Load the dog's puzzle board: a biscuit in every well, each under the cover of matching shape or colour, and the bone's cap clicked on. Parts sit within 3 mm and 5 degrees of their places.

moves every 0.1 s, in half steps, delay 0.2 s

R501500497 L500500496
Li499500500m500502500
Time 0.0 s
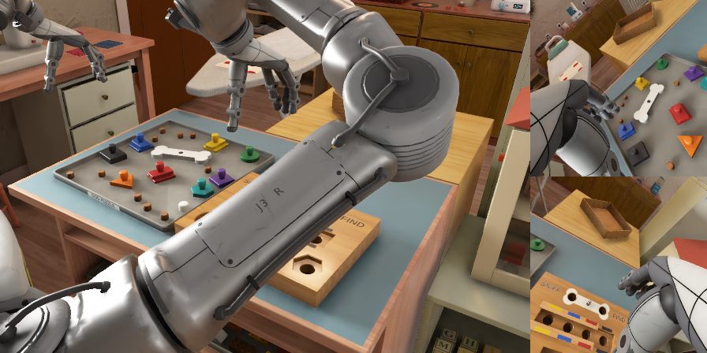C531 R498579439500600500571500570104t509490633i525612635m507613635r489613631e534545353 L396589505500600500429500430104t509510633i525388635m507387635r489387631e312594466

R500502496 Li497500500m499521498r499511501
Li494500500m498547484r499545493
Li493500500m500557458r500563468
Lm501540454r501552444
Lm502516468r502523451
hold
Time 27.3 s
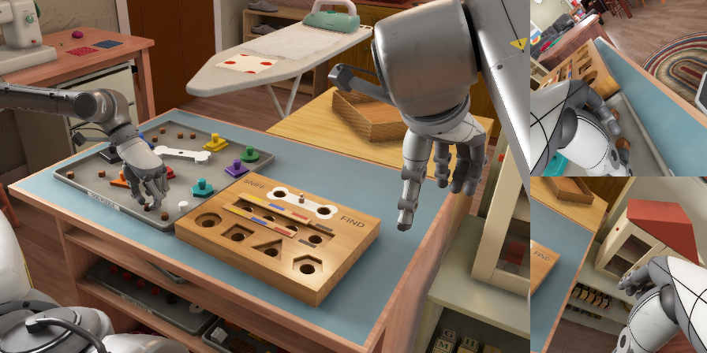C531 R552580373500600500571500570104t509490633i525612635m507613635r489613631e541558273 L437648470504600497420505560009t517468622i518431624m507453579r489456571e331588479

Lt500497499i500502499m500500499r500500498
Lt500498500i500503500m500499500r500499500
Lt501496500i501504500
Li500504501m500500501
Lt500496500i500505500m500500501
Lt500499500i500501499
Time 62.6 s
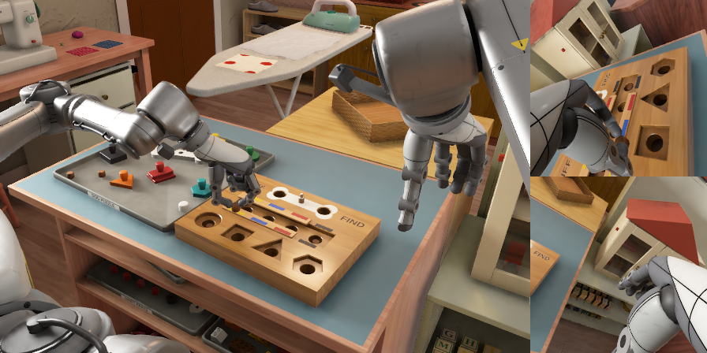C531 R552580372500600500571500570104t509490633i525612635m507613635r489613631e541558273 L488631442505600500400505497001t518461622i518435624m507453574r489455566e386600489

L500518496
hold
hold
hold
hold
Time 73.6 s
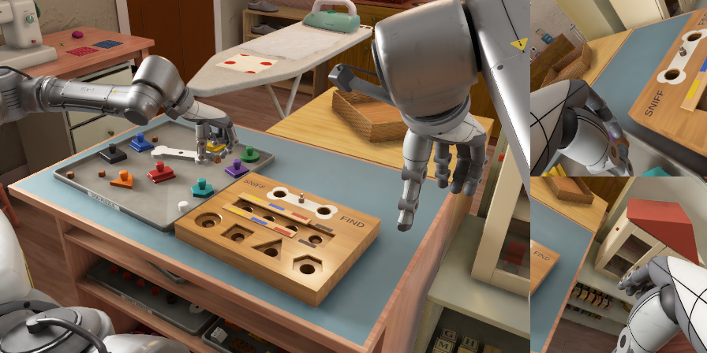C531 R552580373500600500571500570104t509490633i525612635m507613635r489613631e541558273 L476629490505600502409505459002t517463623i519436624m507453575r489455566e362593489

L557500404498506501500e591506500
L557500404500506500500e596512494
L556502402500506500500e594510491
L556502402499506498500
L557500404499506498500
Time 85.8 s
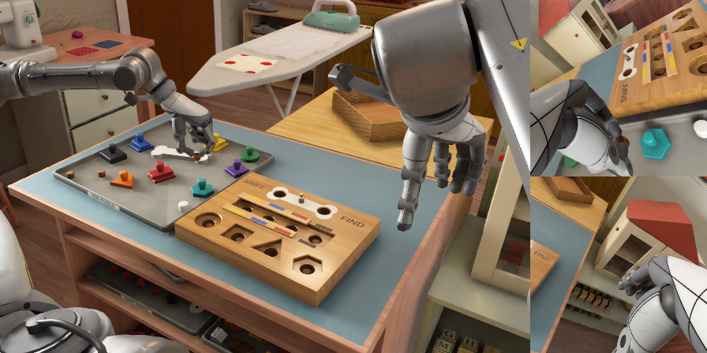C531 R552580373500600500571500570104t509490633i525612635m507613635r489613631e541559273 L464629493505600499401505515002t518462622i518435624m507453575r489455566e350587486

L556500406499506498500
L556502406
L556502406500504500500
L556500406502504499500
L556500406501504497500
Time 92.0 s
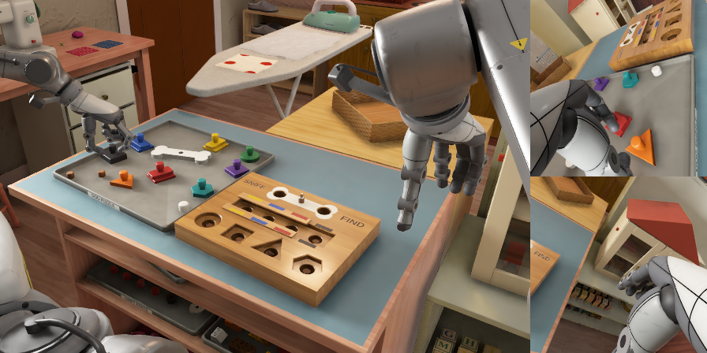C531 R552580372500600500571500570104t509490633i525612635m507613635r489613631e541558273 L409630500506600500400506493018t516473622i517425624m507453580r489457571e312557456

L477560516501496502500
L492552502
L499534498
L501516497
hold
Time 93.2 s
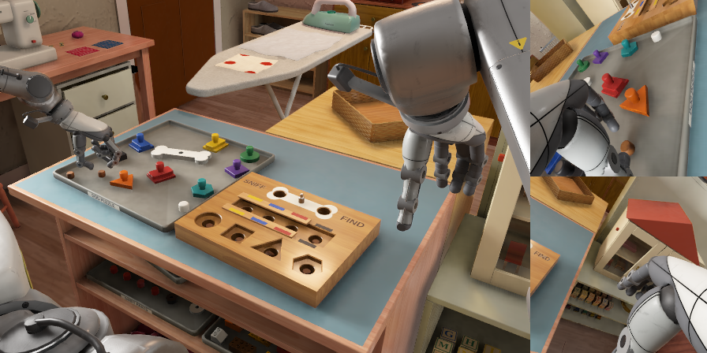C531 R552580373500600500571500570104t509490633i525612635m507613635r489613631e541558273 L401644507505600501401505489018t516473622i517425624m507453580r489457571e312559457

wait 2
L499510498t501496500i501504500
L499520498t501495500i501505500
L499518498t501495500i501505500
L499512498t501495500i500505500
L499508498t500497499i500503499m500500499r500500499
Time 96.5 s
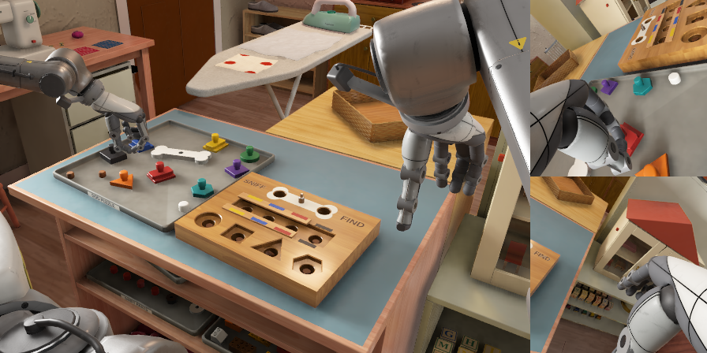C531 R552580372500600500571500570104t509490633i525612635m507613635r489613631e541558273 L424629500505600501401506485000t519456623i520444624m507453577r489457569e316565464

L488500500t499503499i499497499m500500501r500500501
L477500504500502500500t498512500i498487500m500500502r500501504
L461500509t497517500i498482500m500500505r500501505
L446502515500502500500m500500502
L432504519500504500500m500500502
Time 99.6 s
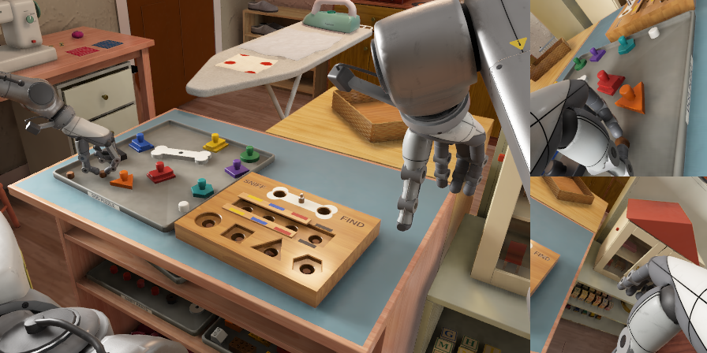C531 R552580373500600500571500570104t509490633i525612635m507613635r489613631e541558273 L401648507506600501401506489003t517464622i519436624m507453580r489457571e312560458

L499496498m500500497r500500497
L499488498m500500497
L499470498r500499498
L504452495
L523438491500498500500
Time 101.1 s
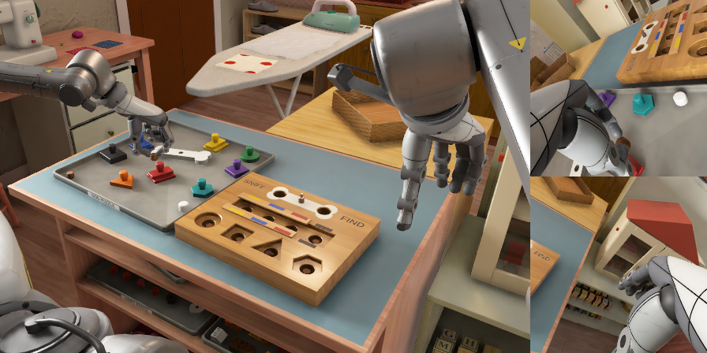C531 R552580373500600500571500570104t509490633i525612635m507613635r489613631e541559273 L440629495505600501401505484003t517463622i519437623m507453574r489455565e324575473

L600502469501498497500
L600502469502496499500
L597502468502496499500
L597500468
L597500468502496499500
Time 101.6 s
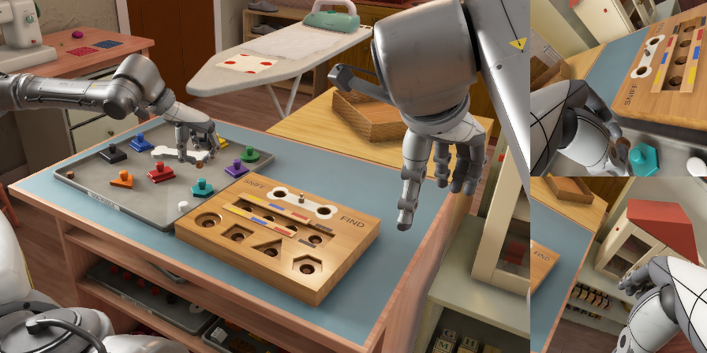C531 R552580373500600500571500570104t509490633i525612635m507613635r489613631e541559273 L468630487504600501402504481003t517463622i519437623m507453574r489455565e350591486

L599502467e614518509
L599504467501496497500e612516501
L597506468e608518494
L594512470501498497500e601516489
L576524476502496499500
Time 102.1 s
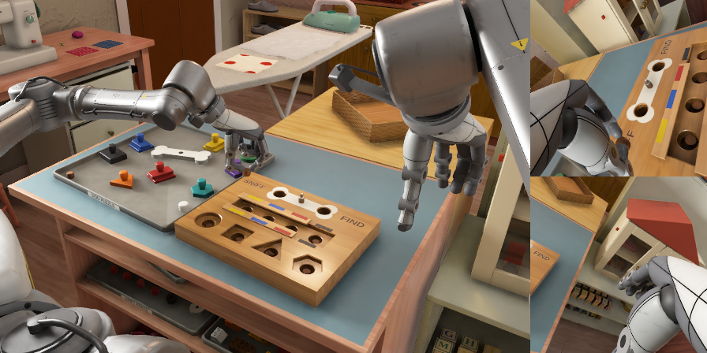C531 R552580372500600500571500570104t509490633i525612635m507613635r489613631e541558273 L495630478504600501403505478003t517463622i519437623m507453574r489455566e379598490

L559528482
L532530491
L510526497499498498500
L498516501
hold
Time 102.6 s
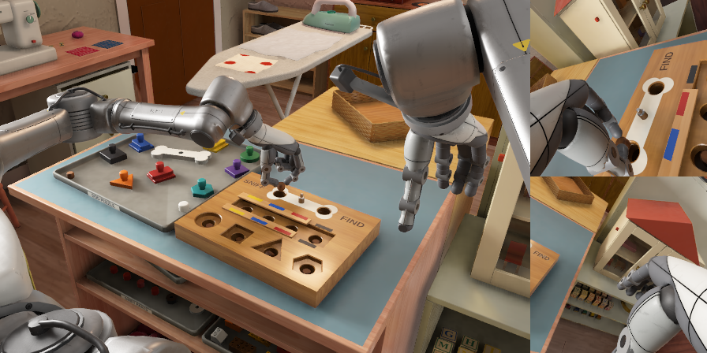C531 R552580372500600500571500570104t509490633i525612635m507613635r489613631e541559273 L512636473504600501403505476003t517463622i519437623m507453574r489455565e399603487

hold
L497502499
hold
hold
L496502500
L494502501
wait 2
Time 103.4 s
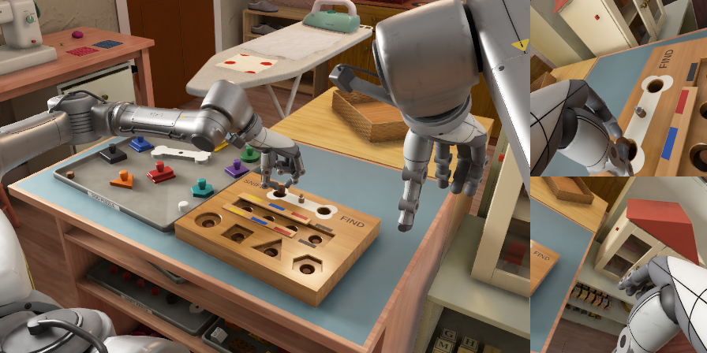C531 R552580372500600500571500570104t509490633i525612635m507613635r489613631e541559272 L512637473505600501403505475003t517463622i519437623m507453574r489455565e399604487

hold
L499512503
L502522503
L501522502
L497514499
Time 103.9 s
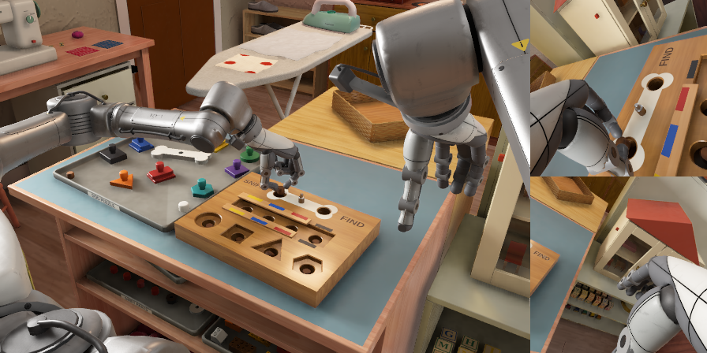C531 R552580372500600500571500570104t509490633i525612635m507613635r489613631e541559273 L511639474505600501403505475003t517463622i519437623m507453574r489455565e398605487

L497506499
L497502499
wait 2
Lt500498500i500501500
L498500501t500499500i500500501
L498496501t500501500i500499500
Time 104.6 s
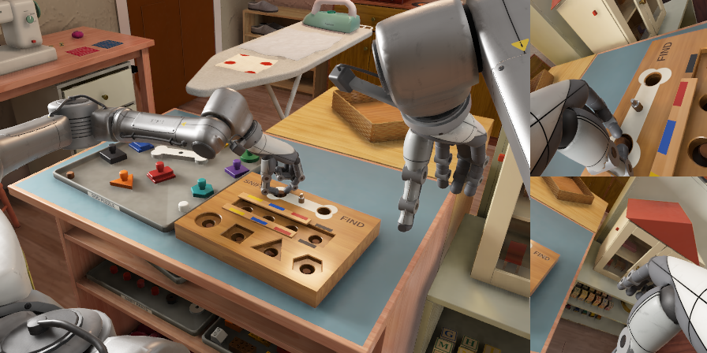C531 R552580372500600500571500570104t509490633i525612635m507613635r489613631e541559273 L512641474505600501403505475003t517463622i519437623m507453574r489455565e398607487

L497492499
L497482499t499503500i499496500m500500502r500500501
L496472500t499507500i499493500m500501503r500501503
L480460502500504500500t499509500i499490500m500501504r500501504
L460456507500506500500i499493500m500500502r500501504
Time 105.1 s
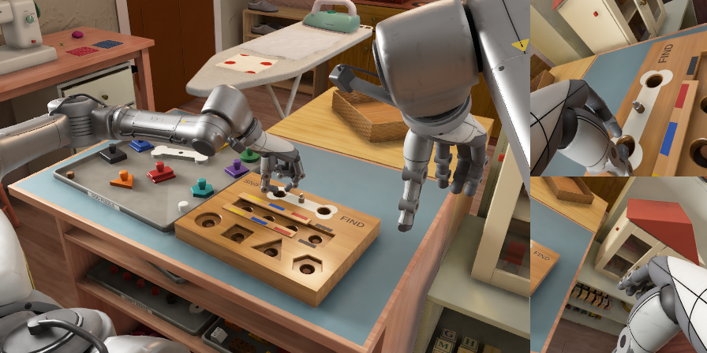C531 R552580372500600500571500570104t509490633i525612635m507613635r489613631e541559273 L512639474505600501403505475005t517465622i519435624m507453574r489455566e398606487

L430464516500508500500m500499503
L407478523500512500500
L394492525500514500500r500500501e392474510
L391498525500514500500
L391500525498514501500
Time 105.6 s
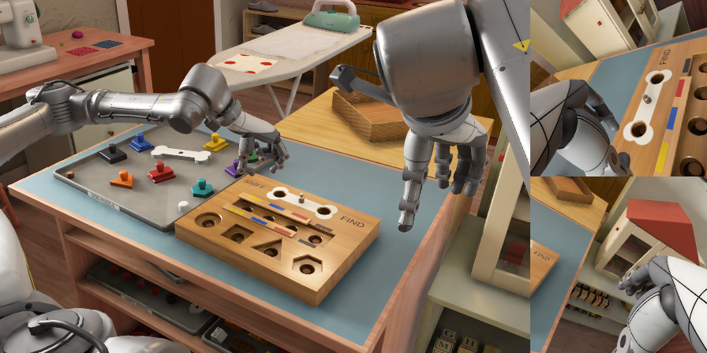C531 R552580372500600500571500570104t509490633i525612635m507613635r489613631e541559272 L498630477505600501402505481018t516473622i517426624m507453579r490457571e385600490

L391502527498514501500
L392502526498514501500
L391502525498514501500
L391502525498514501500
L391502525499514503500
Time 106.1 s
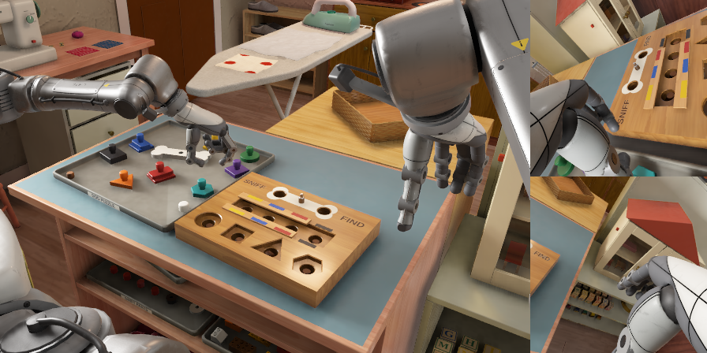C531 R552580372500600500571500570104t509490633i525612635m507613635r489613631e541558272 L470629484506600501400506494018t516473622i517425624m507453580r490457571e354592488

L391502525499514503500
L394502525498514501500
L392502526498514501500
L391502525498514501500
L391500525498512501500
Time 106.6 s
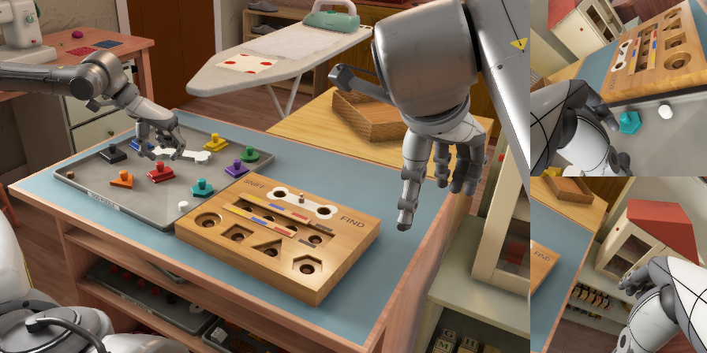C531 R552580373500600500571500570104t509490633i525612635m507613635r489613631e541558272 L441629491506600500400506507018t516473622i517425624m507453580r490457571e328578476

L391500525498512501500
L392502526499514503500
L392502526501514502500
L391504525500514500500
L391510525498514501500
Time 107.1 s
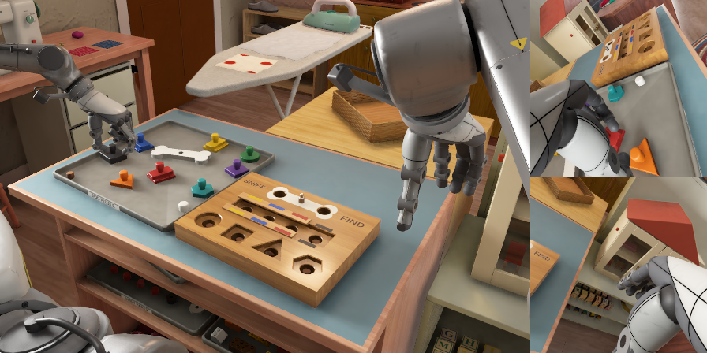C531 R552580372500600500571500570104t509490633i525612635m507613635r489613631e541558273 L413629497505600499402506519018t516473622i517425624m507453580r490457571e314561461

L396524524498514501500
L407538523499514503500
L436554514499512503500
L471562506499508503500
L489554502
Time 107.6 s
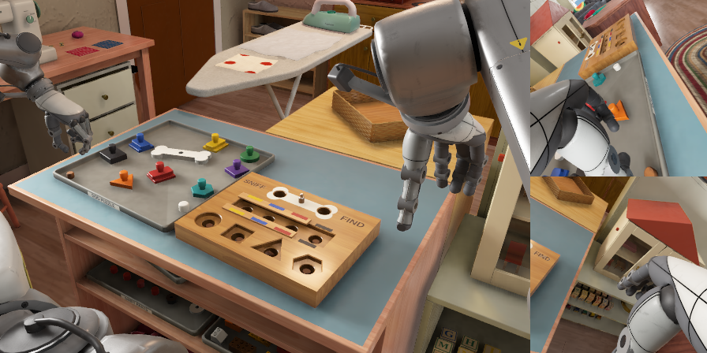C531 R552580373500600500571500570104t509490633i525612635m507613635r489613631e541558273 L385633504506600499405506532018t516473622i517425624m507453580r490457571e311553453

L497536499
L499516498
hold
hold
hold
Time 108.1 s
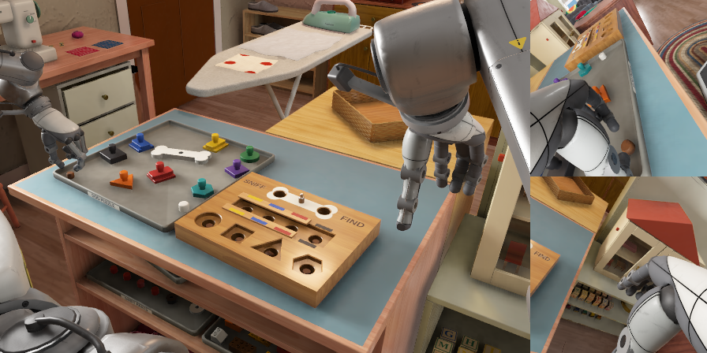C531 R552580373500600500571500570104t509490633i525612635m507613635r489613631e541558273 L382645505505600498406505535018t516473622i517425624m507453580r490457571e312557456

L499502498
hold
L501502497
hold
L501500497
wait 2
L500510496t500497500i500504500
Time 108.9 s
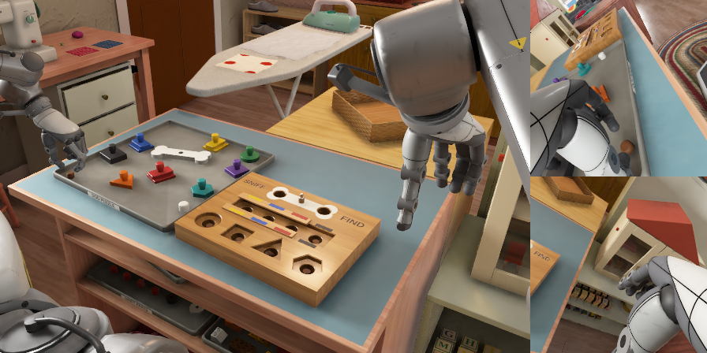C531 R552580373500600500571500570104t509490633i525612635m507613635r489613631e541558273 L382645505505600498406505535018t516473622i517425624m507453580r490457571e312557456

L500518496t501495500i501505500
L501518497i501505500
L500512500t501495500i501505500
L499506498t500499500i500501500
Lt500497500i500503499m500500499r500500498
Lt500499500i500501500m500500501r499500500
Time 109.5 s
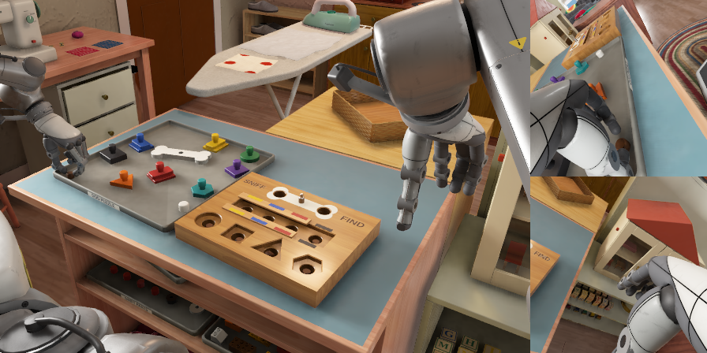C531 R552580373500600500571500570104t509490633i525612635m507613635r489613631e541558273 L382648505505600498406505535009t517468622i518432624m507453580r490457571e312558457

Li500502500
Lt500497499i500503499m500500498r500499499
Lt500499500i500501500m499500500r501500500
Lt500497500i500503500
Lt500496501i500504501m500500502
hold
L499502498t500499499i500502499
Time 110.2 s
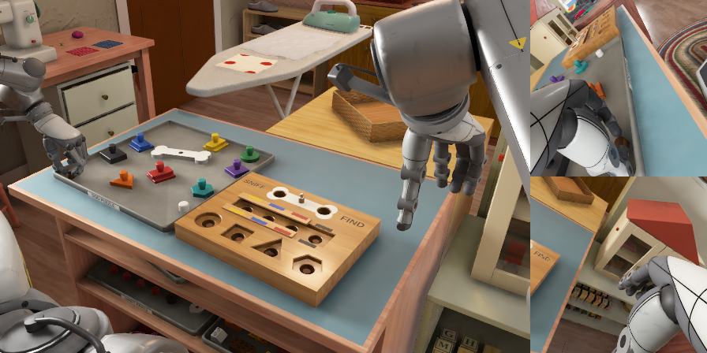C531 R552580373500600500571500570104t509490633i525612635m507613635r489613631e541558273 L382648505505600498406505535004t517464622i518435624m506453580r490457571e312558457

Lt500498499i501503498m500500498r500499498
Lt501496499i501505498m500500496r500500497
Lr500500497
Lm500500497r500500497
L499498498
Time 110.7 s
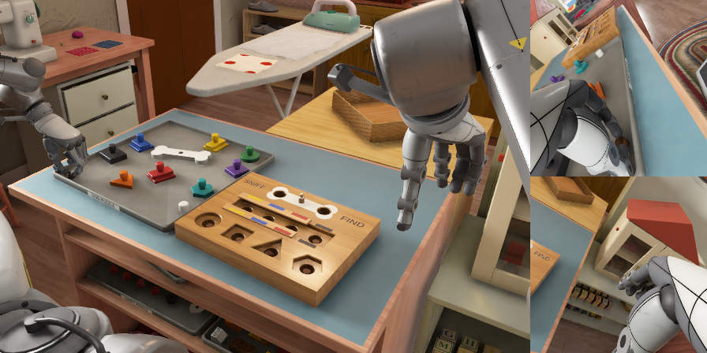C531 R552580373500600500571500570104t509490633i525612635m507613635r489613631e541558273 L382648505505600498406505535003t517464622i519436624m507453578r490456569e312558457

L499494498m500500498r499499498
L499480498
L502458499
L515442494500498500500
L539432484500496500500
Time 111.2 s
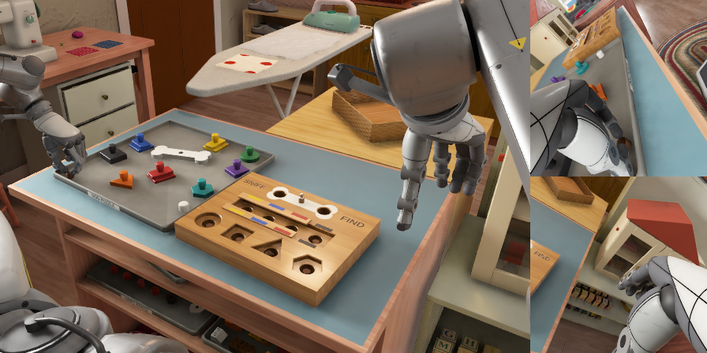C531 R552580373500600500571500570104t509490633i525612635m507613635r489613631e541558273 L382646505504600498406505535002t517463623i519437624m507453574r489456565e312557456

L566438478500494500500
L589460470500494500500
L601480466499494498500
L605492466501494497500
L607498465501494497500
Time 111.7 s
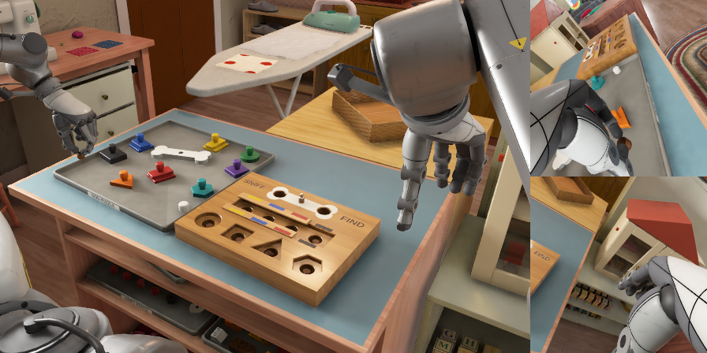C531 R552580372500600500571500570104t509490633i525612635m507613635r489613631e541558273 L395631500504600498405504531002t517463623i519437624m507453574r489455565e312555455

L606502463501492497500
L606502463501492497500e539558554
L607502465501494497500
L609502464502494499500
L609504464502494499500
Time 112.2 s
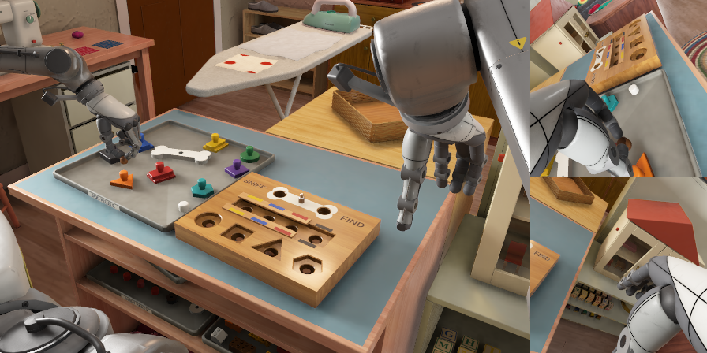C531 R552580373500600500571500570104t509490633i525612635m507613635r489613631e541558273 L424630492504600499403505525002t517463623i519437624m507453574r489455565e319568467

L607502465501494497500
L606502463501494497500
L606502463502492499500e598546544
L607502465502492499500e608538538
L607502465501494497500e609534531
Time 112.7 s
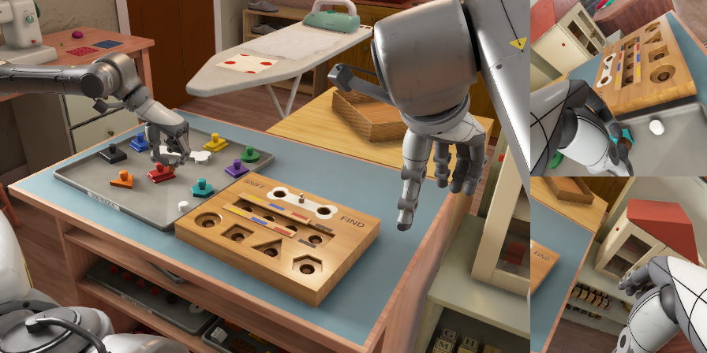C531 R552580373500600500571500570104t509490633i525612635m507613635r489613631e541558273 L453629483505600499402505520002t517463623i519437624m507453574r489455565e339585482

L607504465499494498500
L607504465501494497500
L607504465502494499500
L607504465502494499500
L606504463502494499500
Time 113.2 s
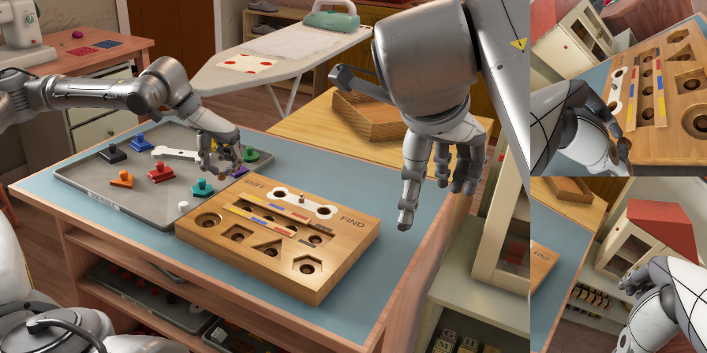C531 R552580372500600500571500570104t509490633i525612635m507613635r489613631e541559273 L482629474505600499401505514002t517463623i519437624m507453574r489455565e368594490

L604504464502494499500
L605504466502494499500
L605508466502492499500
L607512465501492497500
L596518469501494497500
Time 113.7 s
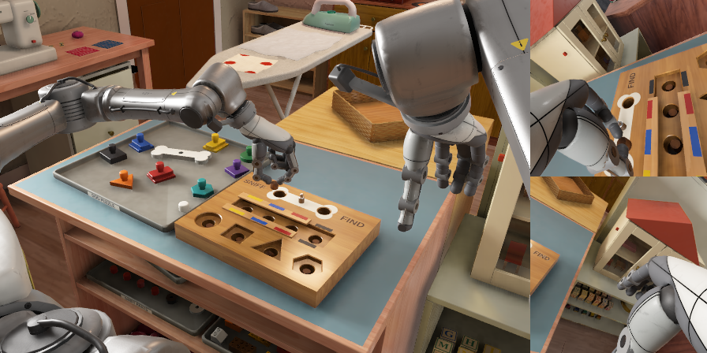C531 R552580372500600500571500570104t509490633i525612635m507613635r489613631e541558273 L510629464504600499400505508002t517463623i519437624m507453574r489455565e398598488

L574528475502494499500e576504467
L548532483502494499500e550508475
L524532493
L504526500
hold
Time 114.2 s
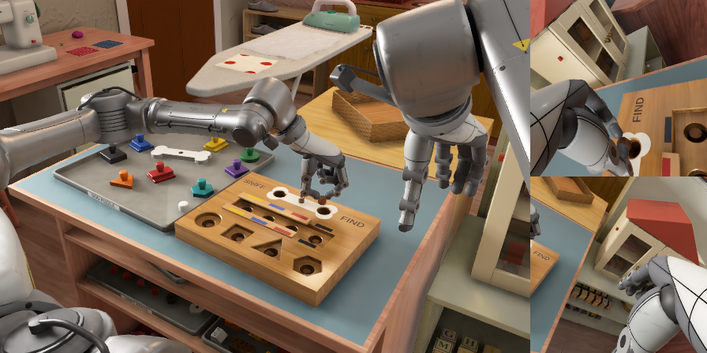C531 R552580372500600500571500570104t509490633i525612635m507613635r489613631e541558273 L533634457505600499400505502002t517463623i519437624m507453574r489455565e421600479

hold
L497502499
hold
Lt501495498i500502499m500500499
hold
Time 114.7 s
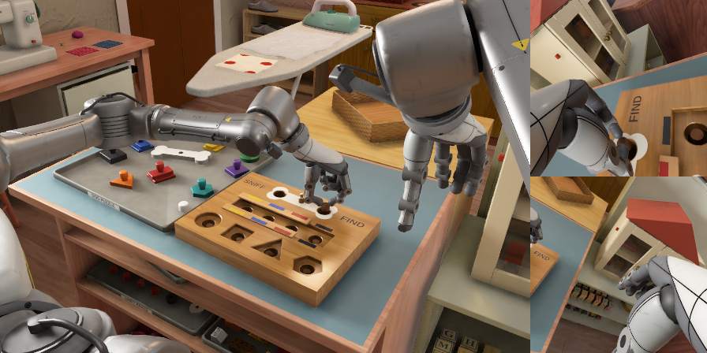C531 R552580372500600500571500570104t509490633i525612635m507613635r489613631e541558272 L534637457505600500400505501002t517463623i519437624m507453574r489455565e421602479

L497500502
hold
hold
hold
L498510501
L499520503
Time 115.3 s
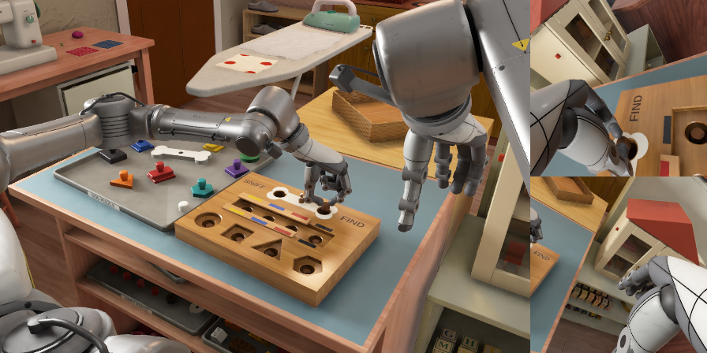C531 R552580372500600500571500570104t509490633i525612635m507613635r489613631e541558272 L534637457505600500400505501002t518462622i518436624m507453573r489455565e421602479

L499522503
L497516502
L497510502
hold
hold
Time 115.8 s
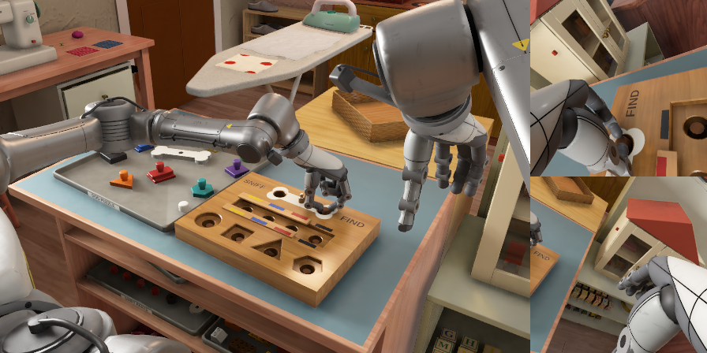C531 R552580372500600500571500570104t509490633i525612635m507613635r489613631e541558272 L535641458505600500400505502002t518462622i518436624m507453573r489455565e421605478

L497500499t500498499
L497498499t500499500i500501500
L497496499t500501500i500499500
L497492499t500502500i500498500m500500501r500500501
L497482499t499505500i499495500m500500502r500501503
L497470499t499508500i499492499m500500505r500501504
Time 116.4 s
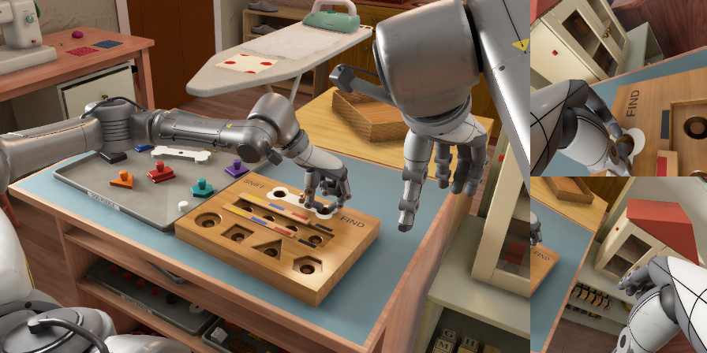C531 R552580372500600500571500570104t509490633i525612635m507613635r489613631e541558272 L535640458505600500400505501002t518462622i519436624m507453573r489455565e421605478

L497452499499498503500m500500505r500501504
L497432502500498507500
L494412506500498512500i500499500m499500502
L489402509500498516500r500500501
L476402519500498519500m500500501
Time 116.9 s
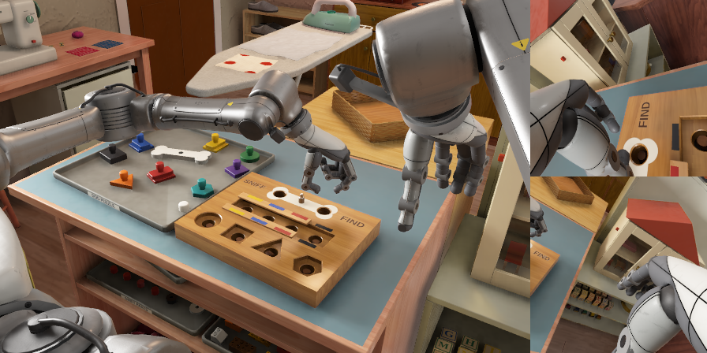C531 R552580372500600500571500570104t509490633i525612635m507613635r489613631e541558272 L534628458502600500400502500014t516470622i518428623m507453579r489457570e423598478

L461410532500498519500e503420494
L443436550500496519500
L432462561500496519500
L430486562499498522500
L434498557501498521500
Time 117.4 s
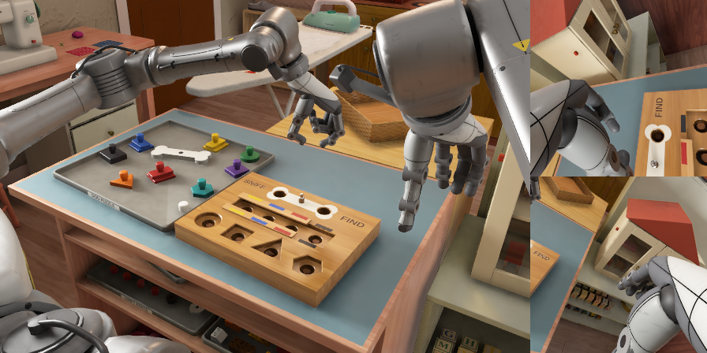C531 R552580372500600500571500570104t509490633i525612635m507613635r489613631e541558273 L524606467485599499401485497014t516471622i518428623m507453580r489457571e423579478

L448502545500498516500
L461502532500498512500
L480502517
hold
hold
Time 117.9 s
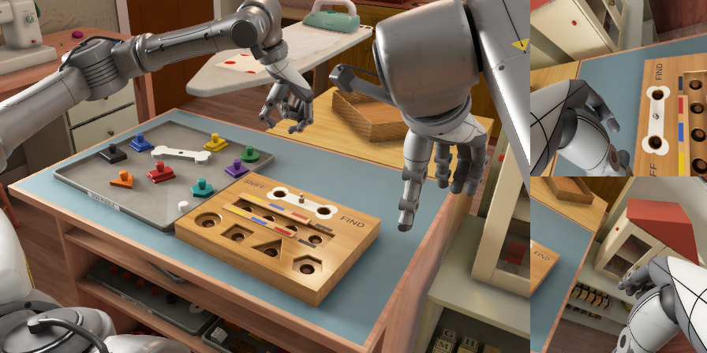C531 R552580372500600500571500570104t509490633i525612635m507613635r489613631e541558272 L510604479471596498404471496014t516471622i518428623m507453580r489457571e416575481

L497502499
hold
Lt501492502i500494502m499498504r500500502
Lt505467502i499462505m498488535r500501517
Lt510442491i505434494m496442555r497473551
Lt512438479i507432479m498394530r493417550
